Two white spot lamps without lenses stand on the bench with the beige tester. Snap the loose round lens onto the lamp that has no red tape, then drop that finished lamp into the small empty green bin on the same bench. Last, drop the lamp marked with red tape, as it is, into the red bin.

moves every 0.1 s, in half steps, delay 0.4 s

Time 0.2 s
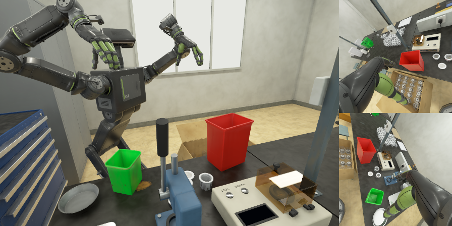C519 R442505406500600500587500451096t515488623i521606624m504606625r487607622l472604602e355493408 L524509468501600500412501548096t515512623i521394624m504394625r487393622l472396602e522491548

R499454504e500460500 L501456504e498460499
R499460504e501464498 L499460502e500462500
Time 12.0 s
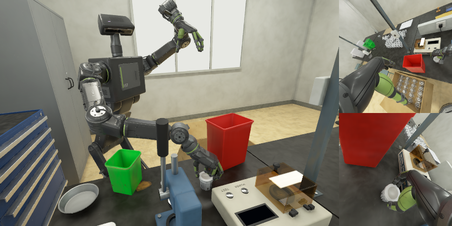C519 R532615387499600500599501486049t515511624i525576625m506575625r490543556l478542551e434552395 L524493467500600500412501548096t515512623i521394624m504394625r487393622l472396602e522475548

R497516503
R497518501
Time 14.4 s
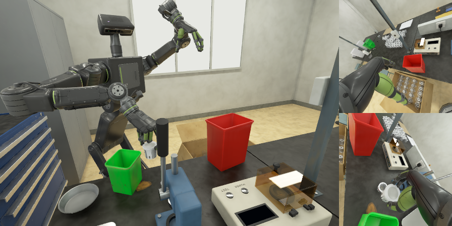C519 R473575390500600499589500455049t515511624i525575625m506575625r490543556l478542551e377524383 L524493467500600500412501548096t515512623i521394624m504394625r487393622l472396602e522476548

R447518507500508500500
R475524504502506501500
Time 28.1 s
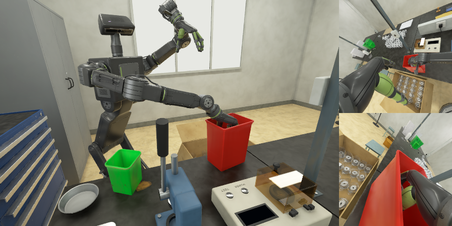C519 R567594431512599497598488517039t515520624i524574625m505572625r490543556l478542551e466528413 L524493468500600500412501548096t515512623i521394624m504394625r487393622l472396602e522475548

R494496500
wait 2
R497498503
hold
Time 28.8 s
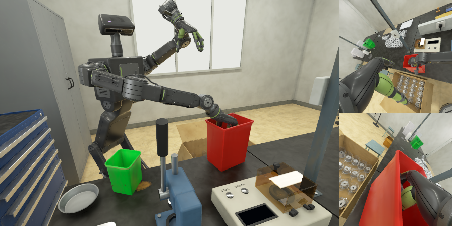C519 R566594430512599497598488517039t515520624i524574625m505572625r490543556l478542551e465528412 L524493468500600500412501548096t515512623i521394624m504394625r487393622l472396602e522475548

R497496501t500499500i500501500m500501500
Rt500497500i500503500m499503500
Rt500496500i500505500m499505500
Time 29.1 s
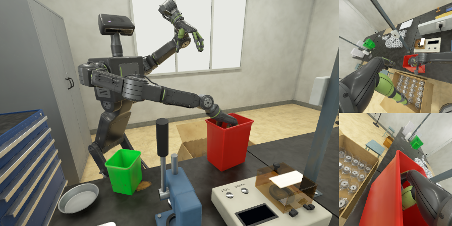C519 R566594431512599497598488517039t515520624i524574625m505572625r490543556l478542551e465528412 L524493468500600500412501548096t515512623i521394624m504394625r487393622l472396602e522475548

R496496501t500484499i500517499m500517499r500500503l501498502
Rm501515500r500499504l500499503
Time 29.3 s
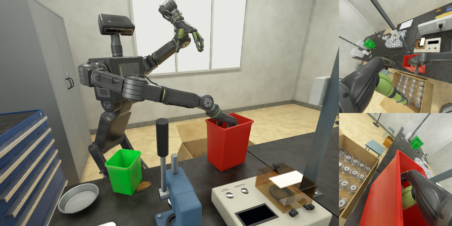C519 R566594431512599497598488517040t515518624i524575626m505573626r490543556l478542551e465528412 L524493468500600500412501548096t515512623i521394624m504394625r487393622l472396602e522475548

Rt501490500i500511500m502510500r500498507l501498506
Rt500499500i499500500r500499504l500499503
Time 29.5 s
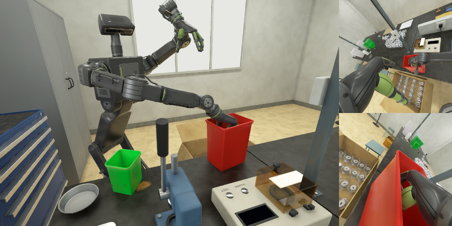C519 R567594431512599497598488517044t515516624i524577626m505575626r490543556l478542551e465528413 L524493468500600500412501548096t515512623i521394624m504394625r487393622l472396602e522475548

Rr500501504
Rr500500502l500500502
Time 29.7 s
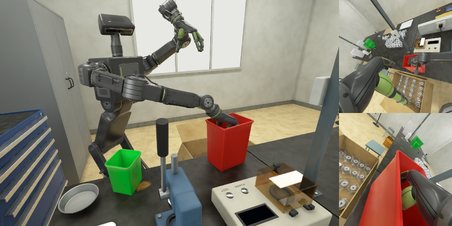C519 R566594431512599497598488517061t515509624i524586626m504584626r490542557l478541552e465528412 L524493468500600500412501548096t515512623i521394624m504394625r487393622l472396602e522475548

Ri500499500r500500502
R497492501
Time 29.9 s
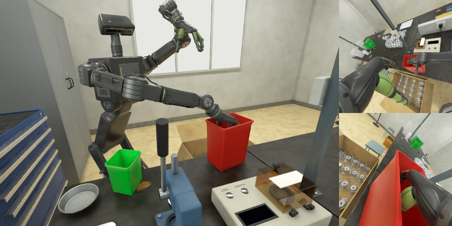C519 R566594431512599497598488517074t515502624i524593625m506590626r490541561l478540555e465528412 L524493468500600500412501548096t515512623i521394624m504394625r487393622l472396602e522475548

R497474503r500499501l500500502
R495452502r500499501
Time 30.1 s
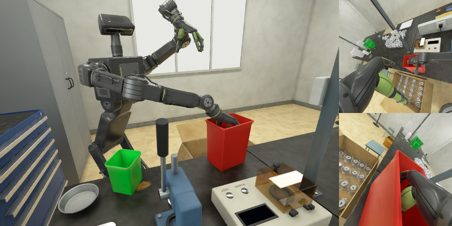C519 R566594431512599497598488517071t515504624i523590625m506590626r490542563l478540556e465528412 L524493468500600500412501548096t515512623i521394624m504394625r487393622l472396602e522475548

R496428501
R493408502r500500501l501500501
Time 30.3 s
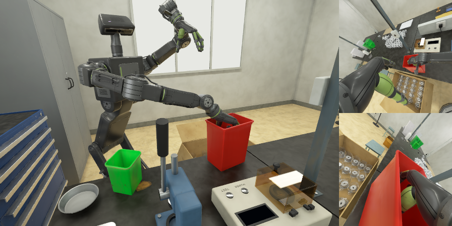C519 R566594431512599497598488517070t515504624i523590625m506590626r490541564l478540558e465528412 L524493468500600500412501548096t515512623i521394624m504394625r487393622l472396602e522475548

R489400502r500500501
R482400504
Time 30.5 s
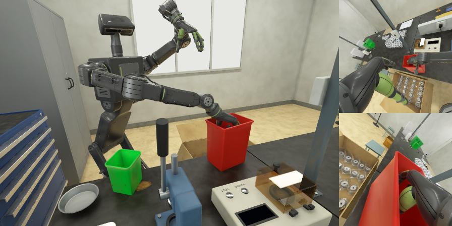C519 R566590431512599497598488517070t515504624i523589625m506590626r490541565l478540559e465525411 L524493468500600500412501548096t515512623i521394624m504394625r487393622l472396602e522475548

R464408507
R446416509
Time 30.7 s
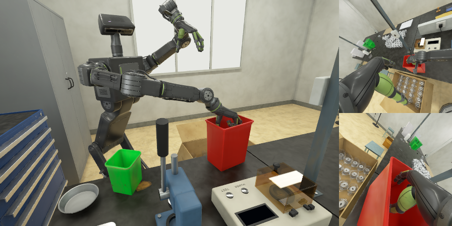C519 R566582431513599497598488517070t515504624i523589625m506590626r490540565l478540559e464519409 L524493468500600500412501548096t515512623i521394624m504394625r487393622l472396602e522475548

R427434511
R414452515
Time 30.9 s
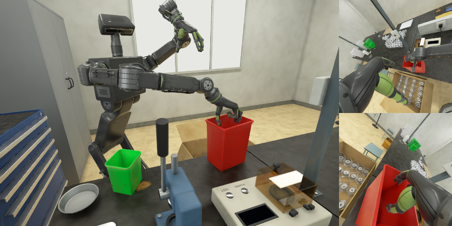C519 R565571431513599497598488517070t515504624i523589625m506590626r490540566l479539560e462513407 L524493468500600500412501548096t515512623i521394624m504394625r487393622l472396602e522475548

R414468515501498503500
R421480513e453474471
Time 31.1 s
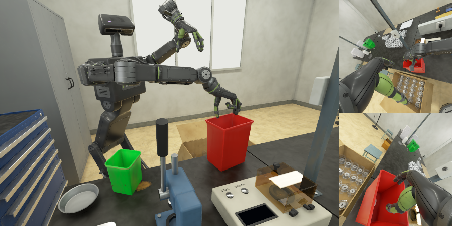C519 R561561432513599497598488517070t515504624i523589625m506590626r490540566l479539560e458507403 L524493468500600500412501548096t515512623i521394624m504394625r487393622l472396602e522475548

R442488510
R461492508
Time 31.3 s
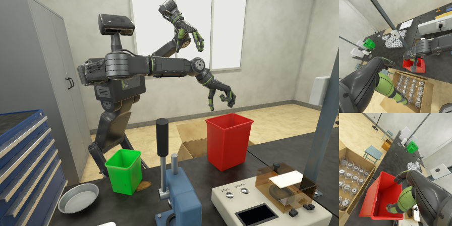C519 R553554433513599497598488517070t515504624i523589625m506590626r490540566l479539560e451503398 L524493468500600500412501548096t515512623i521394624m504394625r487393622l472396602e522475548

R481498506
hold
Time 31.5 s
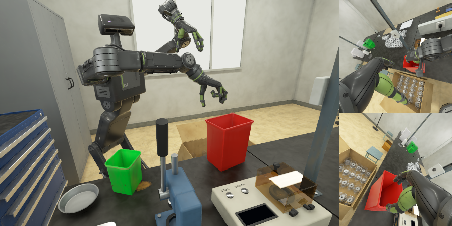C519 R544551435513599498598488517070t515504624i523589625m506590626r490540566l479539560e445500394 L524493468500600500412501548096t515512623i521394624m504394625r487393622l472396602e522475548

R497500501
R497498501
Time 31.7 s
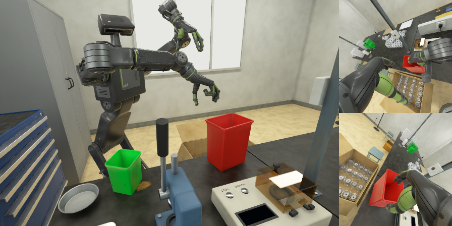C519 R538550435513599498598488517070t515504624i523589625m506590626r490540566l479539560e442498393 L524493468500600500412501548096t515512623i521394624m504394625r487393622l472396602e522475548

hold
hold
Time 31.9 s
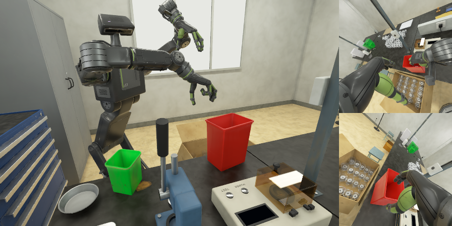C519 R537550436512599498598488517070t515504624i523589625m506590626r490540566l479539560e442498393 L524493468500600500412501548096t515512623i521394624m504394625r487393622l472396602e522475548

hold
hold
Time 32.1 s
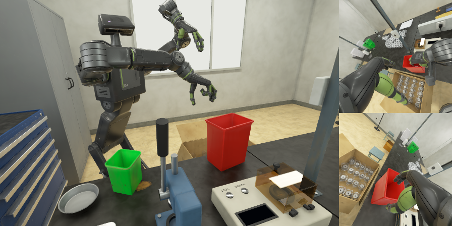C519 R537550436512599498598488517070t515504624i523589625m506590626r490540566l479539560e442498392 L524493468500600500412500548096t515512623i521394624m504394625r487393622l472396602e522475548

hold
hold
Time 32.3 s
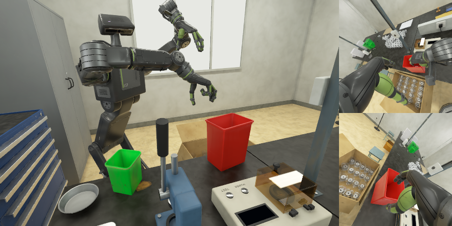C519 R537550436512599498598489517070t515504624i523589625m506590626r490540566l479539560e442498392 L524493468500600500412501548096t515512623i521394624m504394625r487393622l472396602e522475548

hold
hold
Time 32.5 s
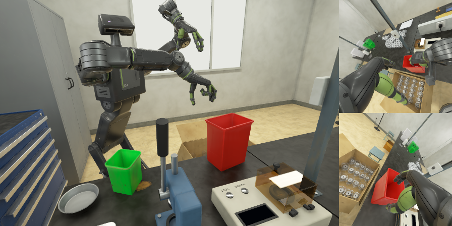C519 R536550436512599498598489517070t515504624i523589625m506590626r490540566l479539560e442498392 L524493468500600500412501548096t515512623i521394624m504394625r487393622l472396602e522475548

hold
hold
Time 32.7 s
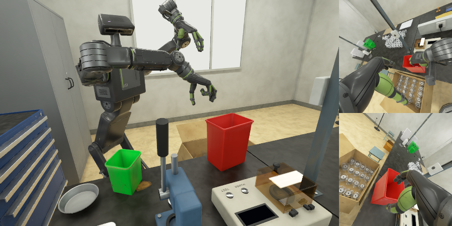C519 R537550436512599498598489517070t515504624i523589625m506590626r490540566l479539560e442498392 L524493468500600500412501548096t515512623i521394624m504394625r487393622l472396602e522475548

hold
hold
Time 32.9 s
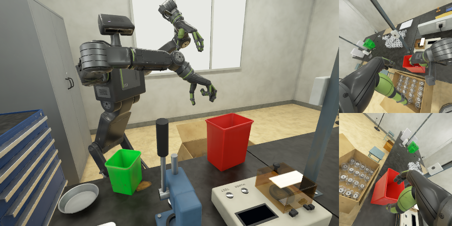C519 R537550436512599498598489517070t515504624i523589625m506590626r490540566l479539560e442498392 L524493468500600500412501548096t515512623i521394624m504394625r487393622l472396602e522475548

done
